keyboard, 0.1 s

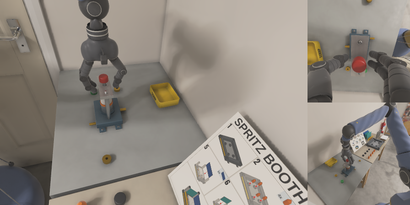R -142 423 535, 1 100 0, -95 1 -30, 56, tips 0 -40 177, 15 38 178, -15 38 178. Base. Camera 578, 6 68 73, 100 -8 0

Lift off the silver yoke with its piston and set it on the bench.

> x9 thumb 0 2 0 index 0 -3 0 middle 0 -3 0
